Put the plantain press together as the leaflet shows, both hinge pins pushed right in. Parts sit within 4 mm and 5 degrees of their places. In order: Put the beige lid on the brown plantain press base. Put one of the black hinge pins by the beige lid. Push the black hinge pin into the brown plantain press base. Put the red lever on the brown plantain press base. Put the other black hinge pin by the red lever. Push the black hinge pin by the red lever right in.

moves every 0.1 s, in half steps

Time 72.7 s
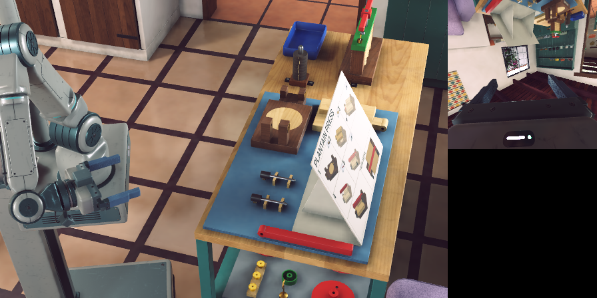C541 R437757525588507548453495588110e378693561

hold
B502500495
B507500483
B514500465
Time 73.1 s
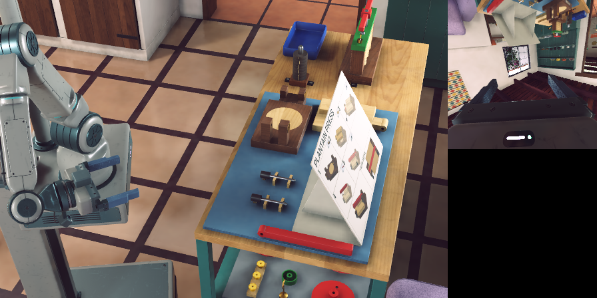C541 R437757524589507545455495589110e378693561

B520499448
R500500498 B525498436
B528498429
B530498428
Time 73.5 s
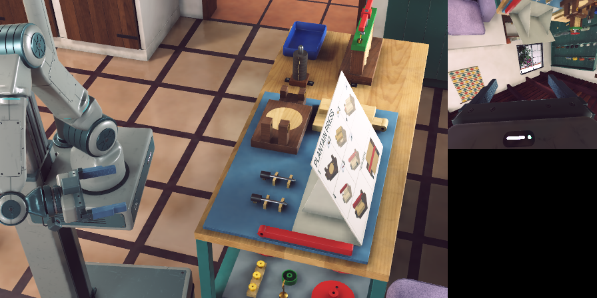C541 R433757514596507528472495596110e382693561

B529498431
B525498438
B520499450
B514499466
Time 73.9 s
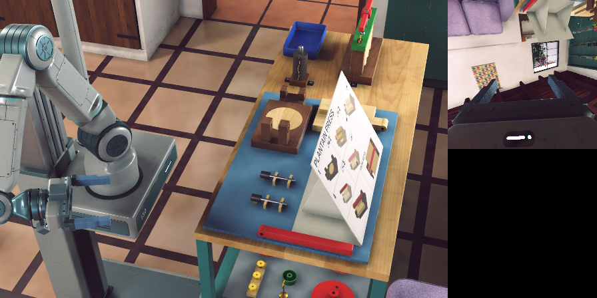C541 R429757505599507512488495599110e386693560

R501500502 B507500483
hold
hold
hold
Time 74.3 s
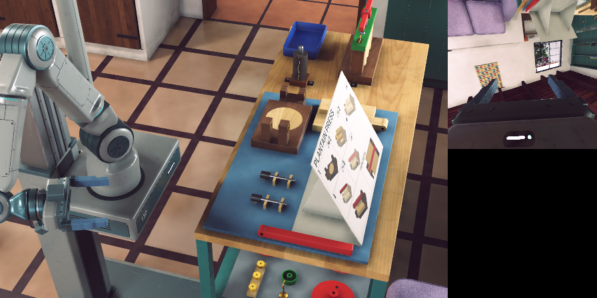C541 R428757504599507510490495599110e387693560

hold
hold
hold
hold
R504500498501498502500
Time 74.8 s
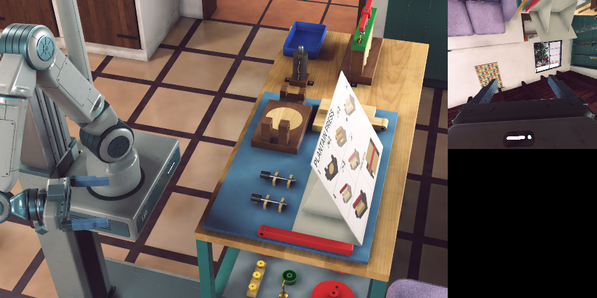C541 R428757504599507510490495599110e387693560

R507500496501496502500
R512502496502494504500
R515502495503492505500
R520502494505490509500
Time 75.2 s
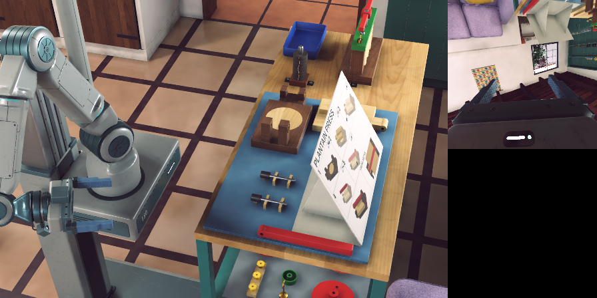C541 R431757503598510515485493599110e388694559

R525502492505488511500e517500485
R529502490505486511500e522500482
R535502489506486512500e521502480
R539502489505484515500e522502482
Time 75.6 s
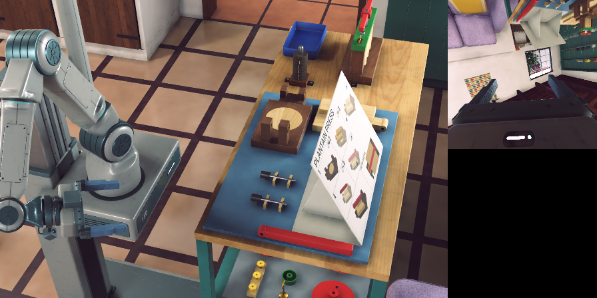C541 R437758501595518525477487596110e391694555

R544502489505482518500e526502480
R550502488506482520500e529502478
R555502490506482521500e531502477
R560502490505480522500e534502478
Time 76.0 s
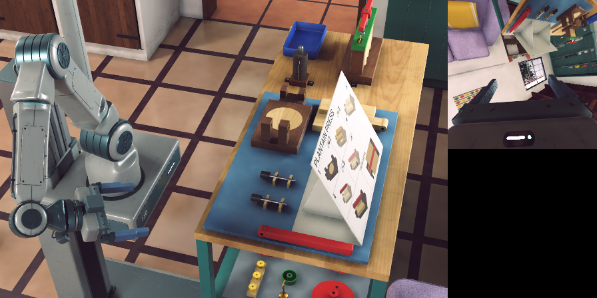C541 R448758499587530539466479592110e397694551

R565500491503480523500e538504478
R571498493501480524500e544504480
R576496495499482525500e547502483
R582496498498482526500e549502486
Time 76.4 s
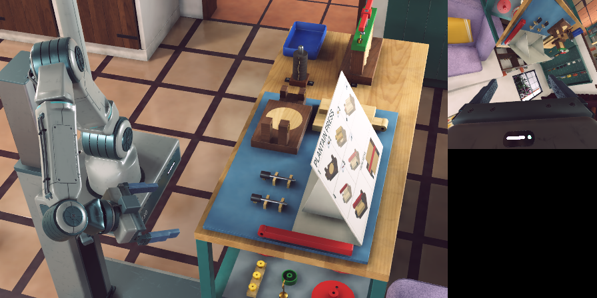C541 R462758497574544550458472586110e405695547

R586494501496484527500e552504487
R590492506494484528500e555504490
R595490510491484527500e557504493
R599488514490486525500e560504499
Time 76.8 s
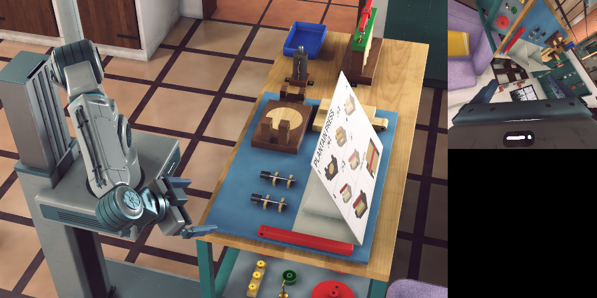C541 R481756499558559556454467582110e417696544

R600484521489488523500e560504503
R604480528487490522500e560504508
R605480534486490521500e560504512
R606478540485492519500e560504517
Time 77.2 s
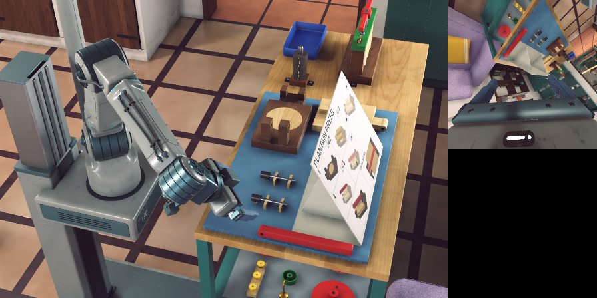C541 R503752504543572554453467582110e429697545

R605474547483492515500e558504522
R602472556482494514500e556502525
R599470562480494510500e553502529
R596468565481496507500e550504533
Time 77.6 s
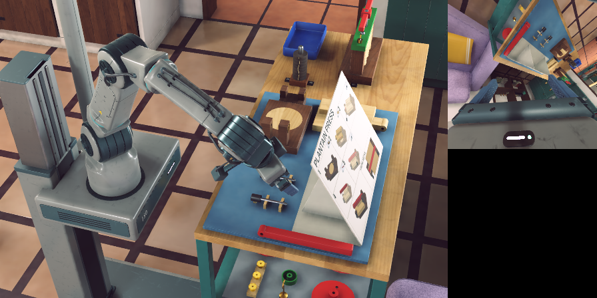C541 R524746516533583546452473583110e441698550

R592466570483496506500e547504535
R587466574482498505500e545504535
R582466577483498502500e539502536
R574466579484498499500e535504538
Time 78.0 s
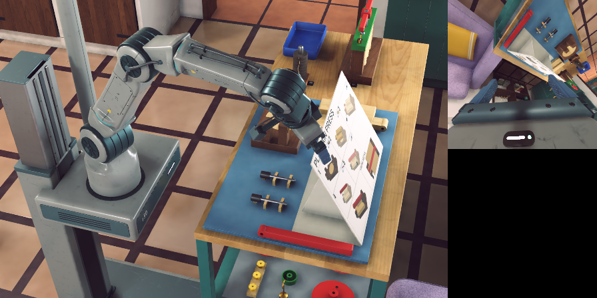C541 R541739531530588536451482585110e451699557

R565464579487498497500e533502537
R560464577489500497500e528502537
R553466574489500497500
R545468571491500496500
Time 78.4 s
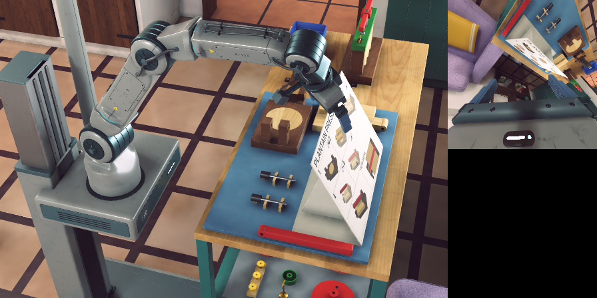C541 R553732547531591528450490586110e457699565

R539472568491500496500
R534474561493500495500
R527478553494500496500
R521480545495500496500
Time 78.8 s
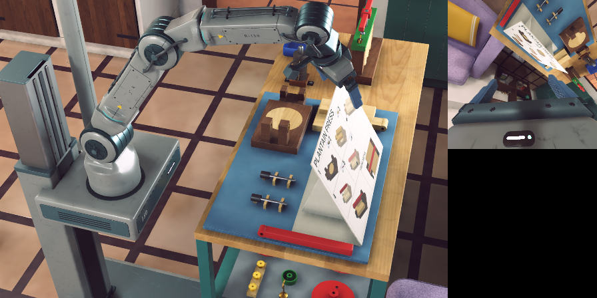C541 R560727559534591524450496587110e460700570

R517484538
R513486529498500496500
R509492518
R503496510
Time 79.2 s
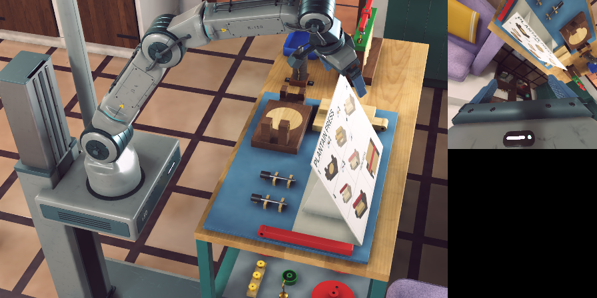C541 R562725564536591522450498587110e461700573

hold
hold
hold
R502506513498492501460
R505514527496486505500
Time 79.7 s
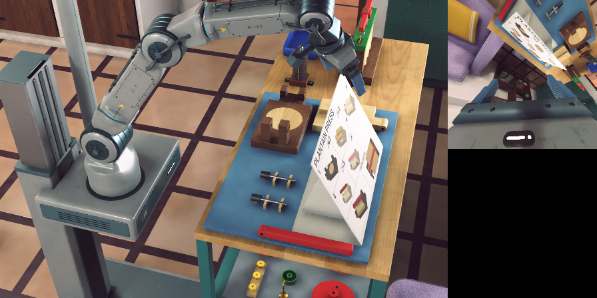C541 R562725565535591523449498586090e462700573

R509528549493476508500
R513536565492470511500
R512544577490464512500
R513548583490464512500
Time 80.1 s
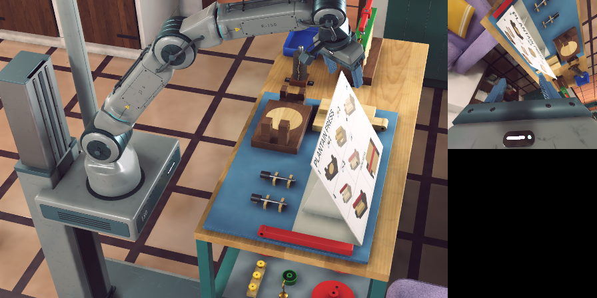C541 R565732577524594523433499574070e468704576

R510552589489464510500
R504554592488464508500
R495554592487462509500
R490552590487462509500
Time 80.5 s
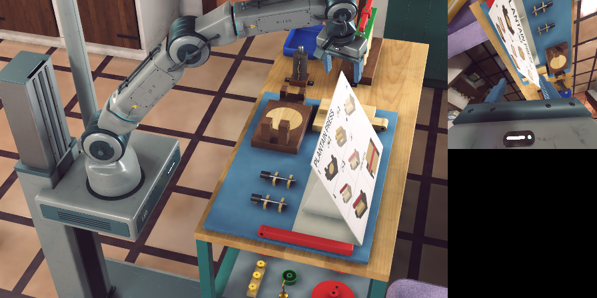C541 R566743596512597520416499554070e474708584

R487550590486464507500
R484550587485464505500
R480548584485464505500
R479546582487464505500
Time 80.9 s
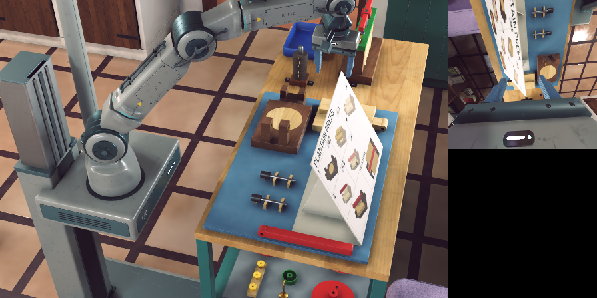C541 R563753614503599511405499531070e476710593

R478544581486464503500
R479542578485462501500
R480542575485462501500
R481542573485464501500
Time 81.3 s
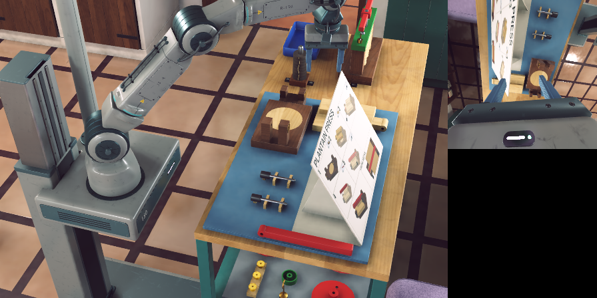C541 R559762630499600501400499504070e476711602

R484538569484464499500
R485534568485464497500
R488534564485464497500
R492534560485464497500
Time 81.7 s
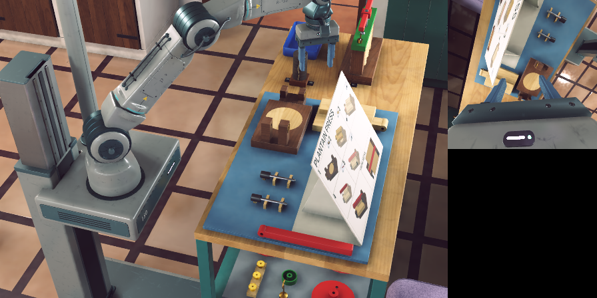C541 R556770644502599489402499479070e476714611

R497532560484464495500
R500530558486464494500
R503528555487462493500
R508526552487462493500
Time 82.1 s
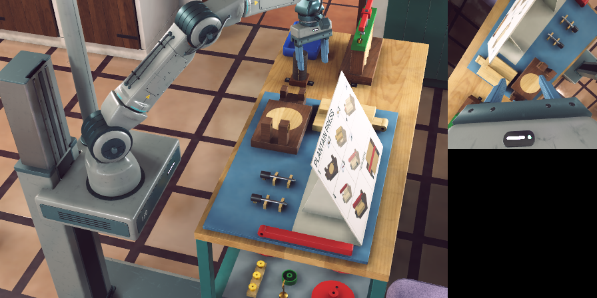C541 R556775655508598481410499457070e477718620

R512524550487464491500
R517522550487464488500
R524522546489464488500
R526520543489464488500
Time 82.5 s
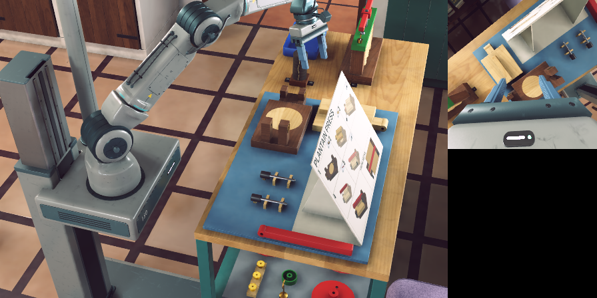C541 R559781666522594476426500433070e477722627

R534518541489464488500
R538516539491462487500
R543514536491462487500
R547514535493464486500
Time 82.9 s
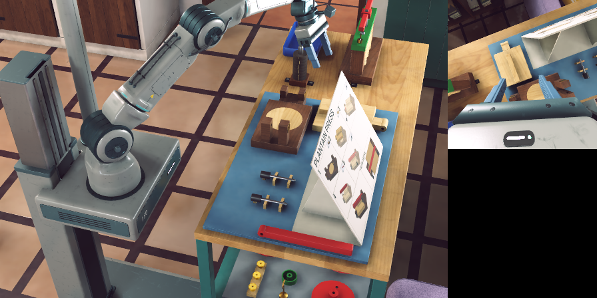C541 R567784674536590476446500416070e478728632

R550512533494466488500
R548510527495468487500
R535506520496476488500
R522504513498484492500
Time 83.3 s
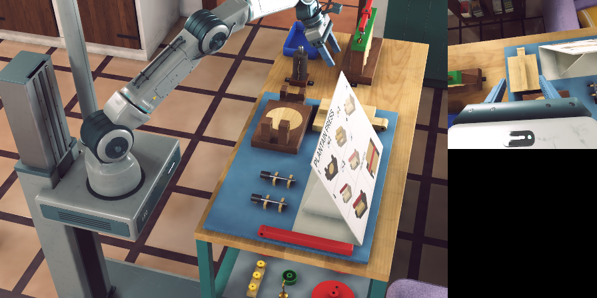C541 R576787680548586482466500406070e481733634

R511500508
hold
hold
hold
hold
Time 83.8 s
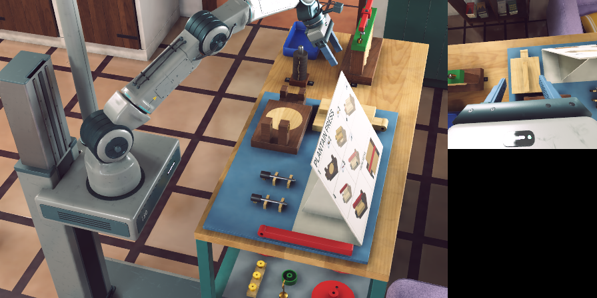C541 R578787681550585483469500405070e481733635

hold
R499506498e501504497
R500516500e501516497
R500530500e500530500
R500542500e498538501
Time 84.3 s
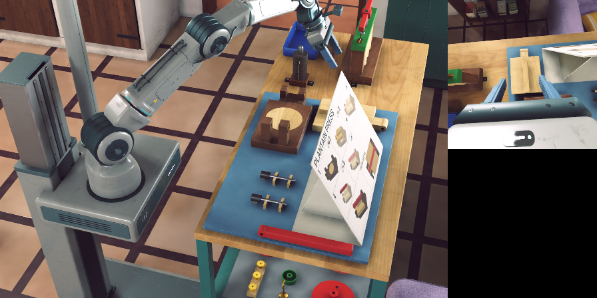C541 R578790681550585483469500405070e481736635

R499552498e500542500
R500550500e500542500
R502542499e500540500
R500534500e499538498
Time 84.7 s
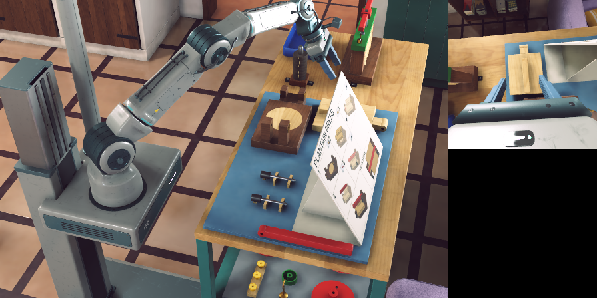C541 R578800681550585483469500405070e481745635

R499536498e499540498
R500542500e499542498
R500542500e500540500
R500538500e500538500
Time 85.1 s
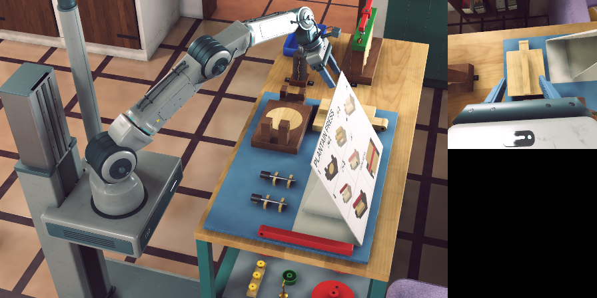C541 R578807681550585483469500405070e481753635

R499536498e499538498
R500538500e500540500
R500538500e500540500
R500538500e498538501
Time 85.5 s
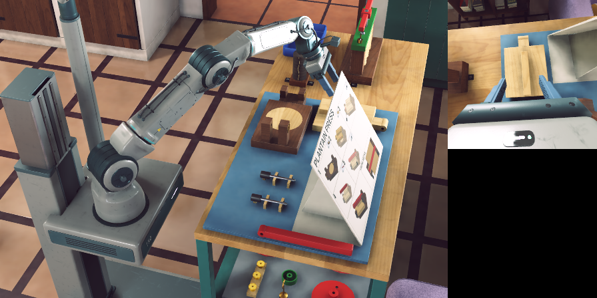C541 R578816681550585483469500405070e481761635

R500538500e497538499
R500536500e499538498
R499536498e499538498
R499538498e499540498
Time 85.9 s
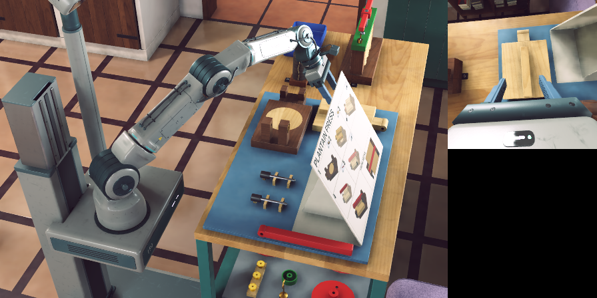C541 R578824681550585483469500405070e481769635

R500538500e500542500
R500530500e500540500
R500516500e498528501
hold
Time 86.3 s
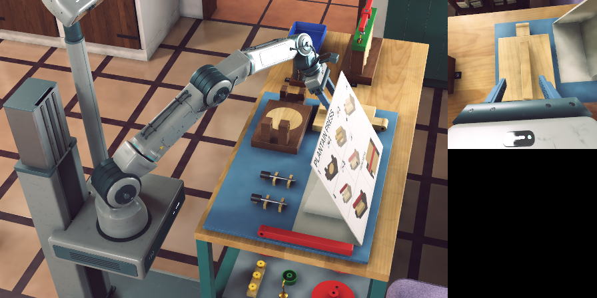C541 R578830681550585483469500405070e481777635

hold
hold
hold
hold
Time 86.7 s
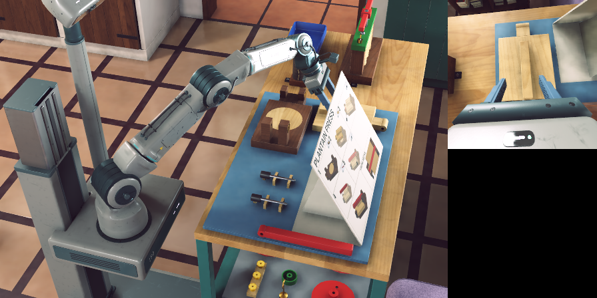C541 R578830681550585483469500405070e481777635

R517496489
R534492478
R550494470500502500500
R550502470
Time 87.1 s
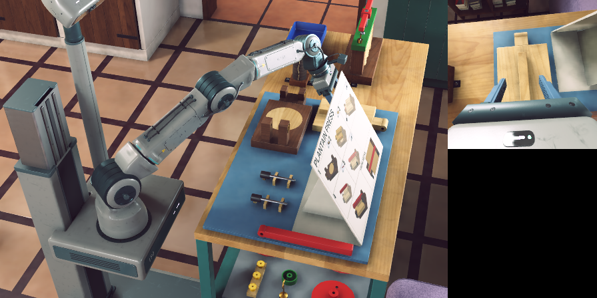C541 R585829677550585483468500405070e484782634

R537520479
R523534488
R513538495
R510534497
